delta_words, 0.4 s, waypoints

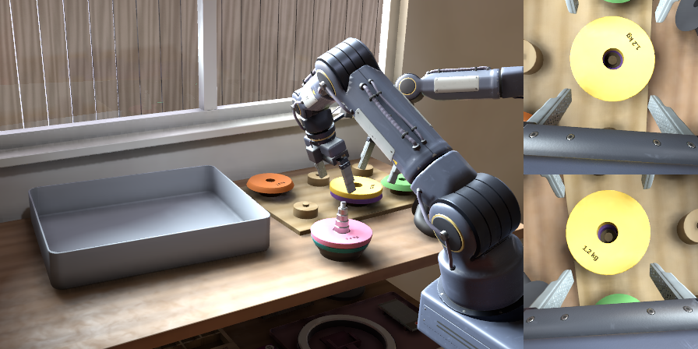R 303 544 1541, -33 93 -18, -49 0 87, 108. L 192 545 1478, 33 93 18, 49 0 -87, 108. Base. Camera 629, 1 34 94, 100 -2 0

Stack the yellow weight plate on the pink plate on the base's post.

R left 3 down 29 near 1 tipaway 0 close 19 L right 1 down 29 away 1 tipaway 0 close 19 B500500500
